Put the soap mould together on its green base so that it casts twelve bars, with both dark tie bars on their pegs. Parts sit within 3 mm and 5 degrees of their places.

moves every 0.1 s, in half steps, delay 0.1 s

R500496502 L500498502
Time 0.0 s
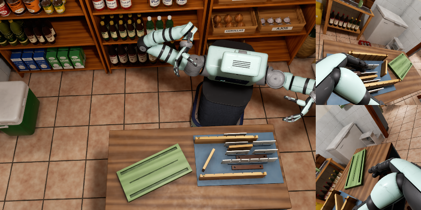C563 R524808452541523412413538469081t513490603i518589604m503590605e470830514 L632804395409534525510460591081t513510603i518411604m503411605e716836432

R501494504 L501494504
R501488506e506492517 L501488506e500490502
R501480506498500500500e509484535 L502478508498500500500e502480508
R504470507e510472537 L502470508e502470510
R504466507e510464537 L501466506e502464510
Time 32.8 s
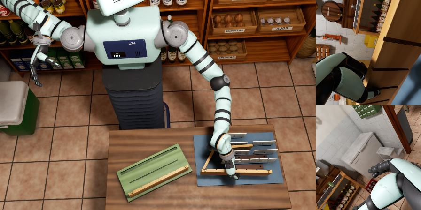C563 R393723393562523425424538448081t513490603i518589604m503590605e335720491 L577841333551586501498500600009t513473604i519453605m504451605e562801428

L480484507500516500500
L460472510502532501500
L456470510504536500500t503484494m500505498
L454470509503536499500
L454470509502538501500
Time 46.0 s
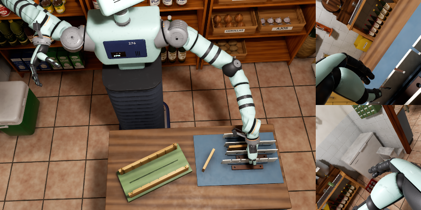C563 R393723393562523425424538448081t513490603i518589604m503590605e335720491 L600854353521598500498500600020t513477605i517444605m503445605e576794445

L497536501
L497538501
L497530501500500500500
L497516501
hold
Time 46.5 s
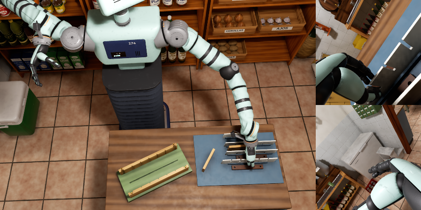C563 R393723393562523425424538448081t513490603i518589604m503590605e335720491 L600863353521598501498500600020t513477605i517444605m503445605e573798443

hold
hold
Lt500494499i500503500m500505500
hold
Lt500494500i500503501m500505500
Lt500496500i500503500m500505500
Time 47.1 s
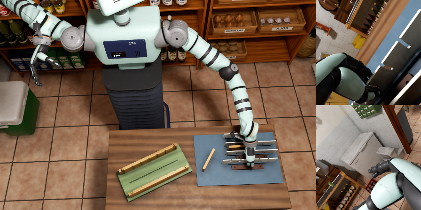C563 R393723393562523425424538448081t513490603i518589604m503590605e335720491 L600863353521598500498500600012t513473604i517447605m503449605e573798443

Lt500497500i500504500m500505500
Lt500496500i500506500m500505500
Lt500496500m500505500
Lt500496500i500505500m500505500
Lt500501500i500506500m500500499
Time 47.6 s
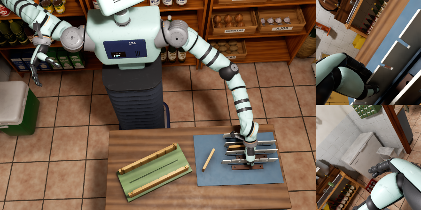C563 R393723393562523425424538448081t513490603i518589604m503590605e335720491 L600863353521598500498500600003t513469605i517452606m503455606e573798443

Lt500497499i500502499m500502499
Lt501492497i500503498m500503498
Lt501487496i500504497m500504498
L499488502i500505498
L499470502m501504498
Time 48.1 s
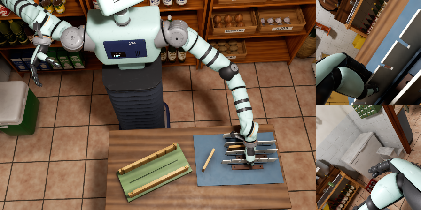C563 R393723393562523425424538448081t513490603i518589604m503590605e335720491 L600863353521598501498500600000t513467604i518455605m503455605e574798443

L499448502i499506498m501505498
L499430502
L499426502
L499434502
L499454502
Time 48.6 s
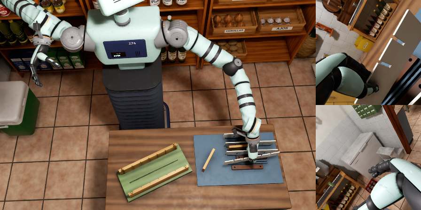C563 R393723393562523425424538448081t513490603i518589604m503590605e335720491 L600848353521598500498500600000t513467604i517454605m504456605e579791446

L497478501
hold
L500496500
hold
L482486499502498501500
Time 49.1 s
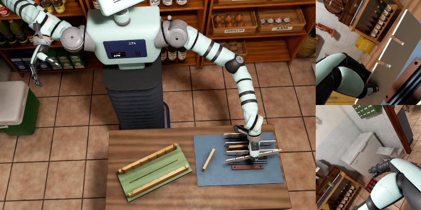C563 R393723393562523425424538448081t513490603i518589604m503590605e335720491 L600844353521598501498500600000t513467604i517454605m504456605e579790446

L453472495502496501500
L429460488504496502500
L412454486505494503500
L403456485505494503500
L399464485505494503500
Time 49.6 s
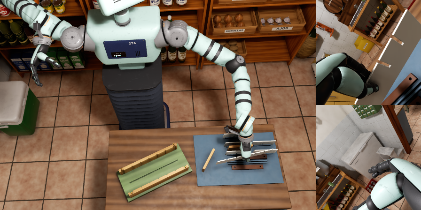C563 R393723393562523425424538448081t513490603i518589604m503590605e336720491 L583836350519598504493497600000t513467604i517454605m504456605e579787443

L399478485504494505500
L398488487504492505500
L395494488505494503500
L393494487505494503500
L395494488505494503500
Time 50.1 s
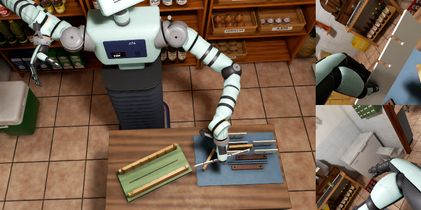C563 R393723393562523425424538448081t513490603i518589604m503590605e336720491 L555832346516598510487492599000t513467604i517454605m504456605e571791432

L397496489505494503500
L396496490504494505500
L395496492504494505500
L395496492505494503500
L395496492504494502500
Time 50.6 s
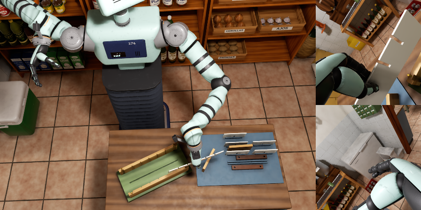C563 R393723393562523425424538448081t513490603i518589604m503590605e336720491 L525832342512598515481487597000t513467604i517454605m504456605e556794418

L396496493503494504500
L397496496504494505500
L397496496504494505500
L397498496503494504500
L408514497503494504500
